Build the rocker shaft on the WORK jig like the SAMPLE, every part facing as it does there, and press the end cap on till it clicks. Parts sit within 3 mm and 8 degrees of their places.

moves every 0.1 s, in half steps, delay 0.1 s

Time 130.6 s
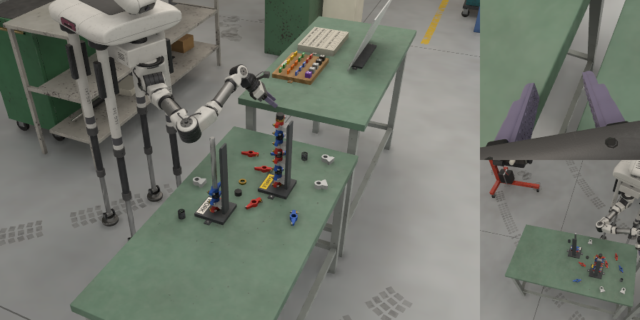C535 R534795783570571508511500401048e441783711

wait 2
R500500500
hold
R505500494500502500500
R518502484500508500500
R531504469500514500500
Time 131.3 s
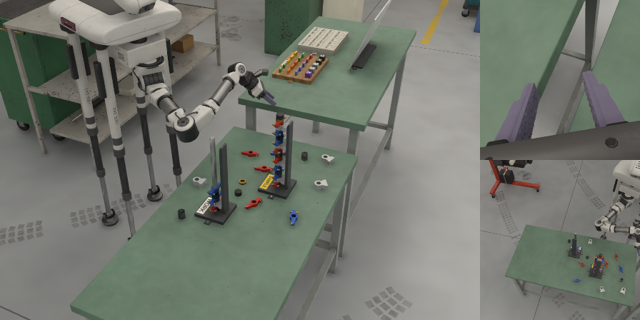C535 R533792780570571508511500401048e439781709

R546506456500520500500
R560508441500526500500
R571512429500532500500
R576516423500536500500
R579522421497538500500
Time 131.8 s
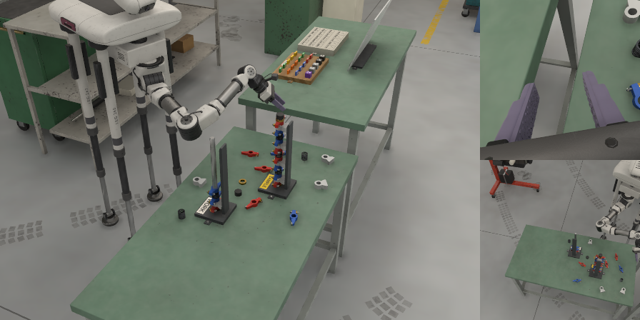C535 R545794768570571495492500400048e443780711

R580528422497536500500
R579534423499536499500
R576540426501536499500
R572548428500534500500
R571554429500532500500
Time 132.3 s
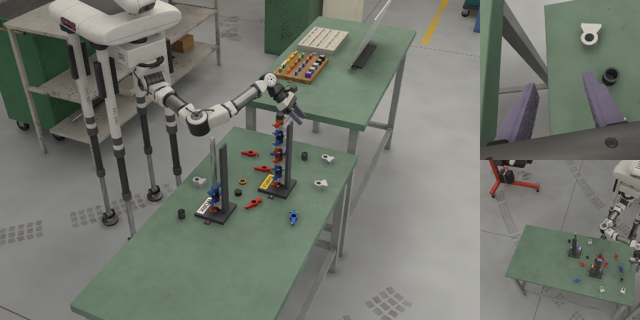C535 R565801749565571473462499408048e452779718

R569558431499532499500
R563558438499530499500
R555558447499524499500
R544556459499518499500
R534556469500510500500
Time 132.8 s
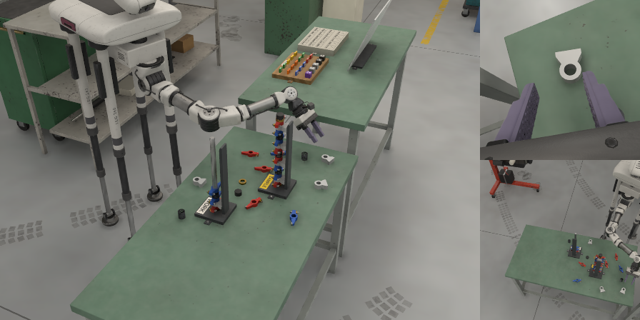C535 R581815732555571457439498420048e463781729

R525550479
R516540485
R510524493499500499500
R504512498
hold
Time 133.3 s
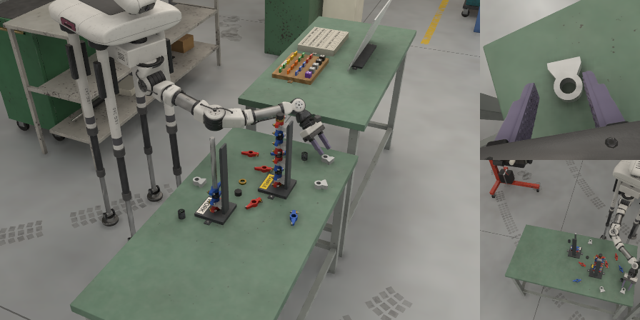C535 R586826727553571454436498423048e467784735

hold
hold
R501504493
R502512486
R501520484
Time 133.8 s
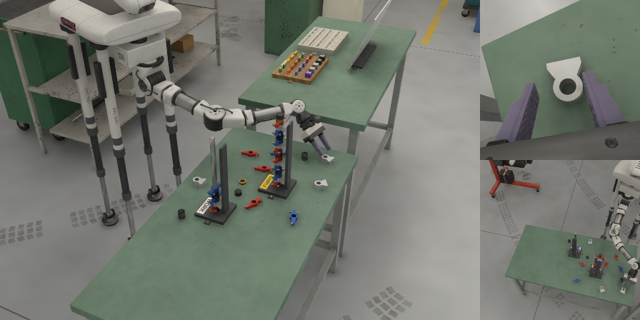C535 R587827726553571454436498423048e467785736

R500524492
R498522496
R501520499501502499460
R500514500501500499460
R500508500500500500460
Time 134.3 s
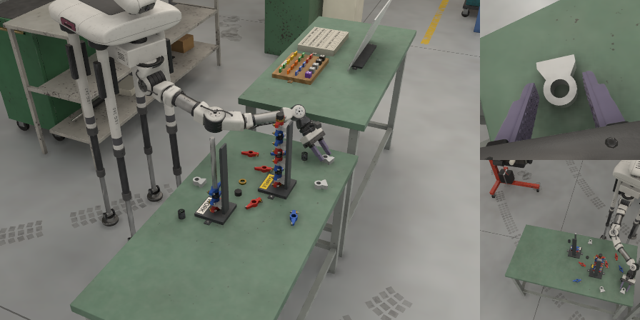C535 R587833724553571454435499424045e467787736

R499502499500500500462
hold
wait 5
R500486500
R499468499
R491444498500496500500
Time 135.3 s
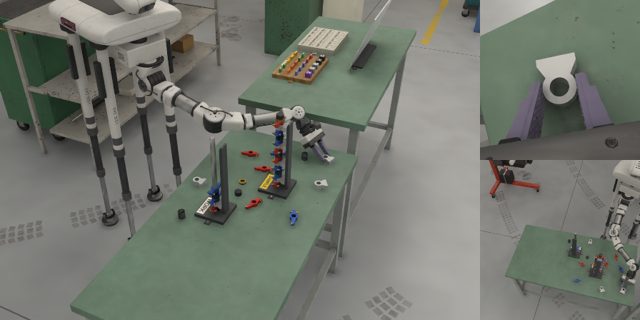C535 R587833725553571454436499424033e466787736

R480436495500492500500
R454444488500482500500
R428458480500474500500
R406468473500466500500
R397470473500462500500
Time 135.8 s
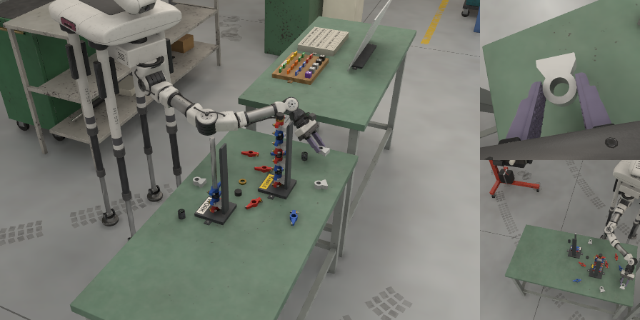C535 R578820722558571460444499417033e457784724

R393470472501460501500
R391468470501462501500
R391466467501462501500
R394466467500462500500
R395462466500464500500
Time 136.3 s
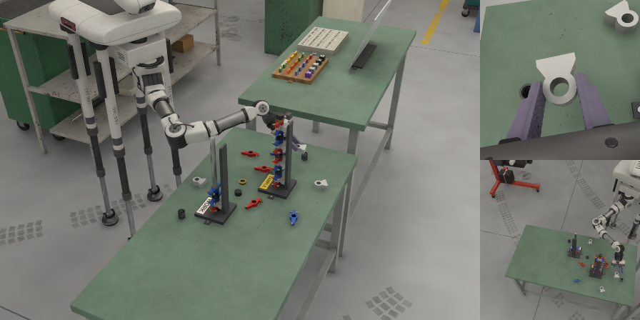C535 R552811716568571481474499404033e426786705

R397460464500466500500
R398456460501468501500
R402452456501470501500
R408446453500474500500
R414440448500480500500
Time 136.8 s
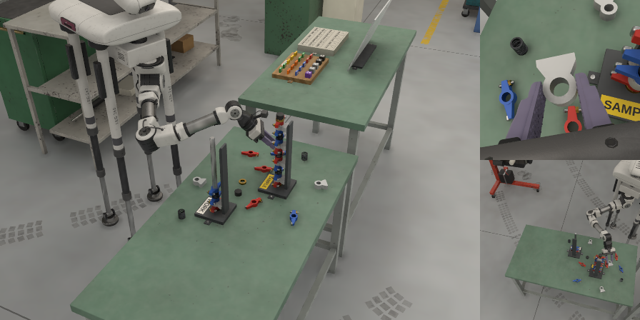C535 R527801706570571501502500400033e399785699

R424432443
R432426438
R437422436500506500500
R437422433500512500500
R437420433500518500500
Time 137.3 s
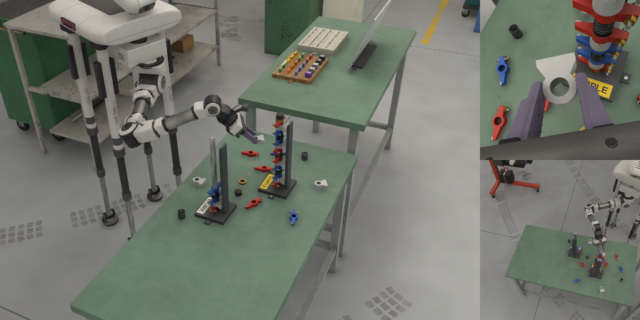C535 R508784692570571506509500400033e385778698

R437420433500522500500
R437418433500524500500
R435420435500526500500
R435420435500528500500
R435420435500530500500
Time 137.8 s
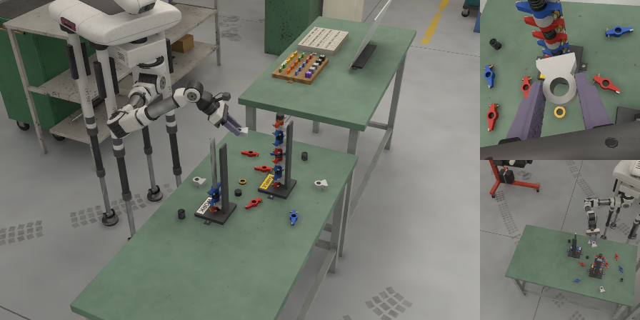C535 R492764675570571494491500400033e375767699

R435418435499532499500
R437422433499532499500
R442436427500530500500e486458509
R449456423500524500500e496474504
R463480422500516500500
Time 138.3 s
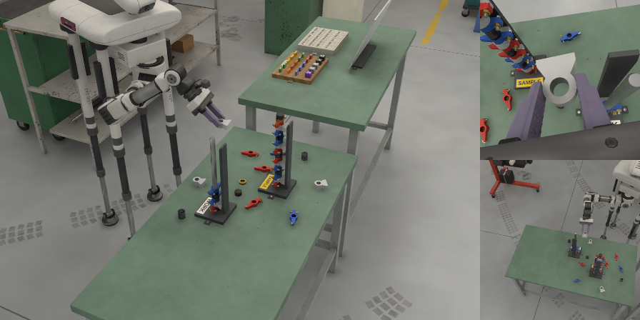C535 R475745658566571475465500406033e369754701

R473498429
R485508445
R490510461
R495506479
hold
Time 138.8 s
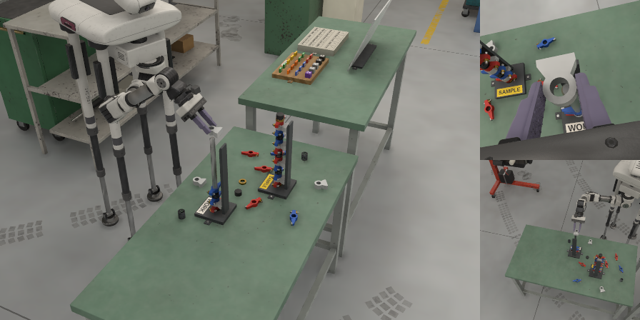C535 R469744642564572471459500409033e370753701

hold
R500498503500502500500
hold
hold
R500500500
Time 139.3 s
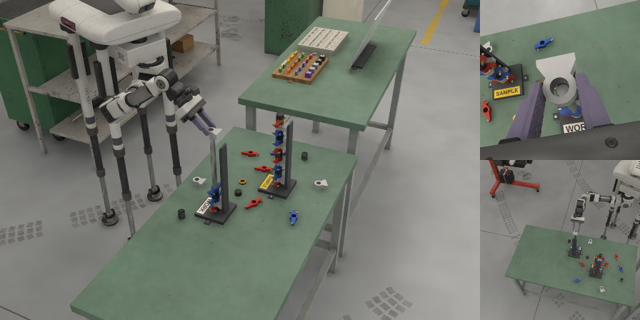C535 R469744641563571470458500409033e370752701

R503502500
R506506500
R507510501500502500500
R504514501
R500514500
R499518499
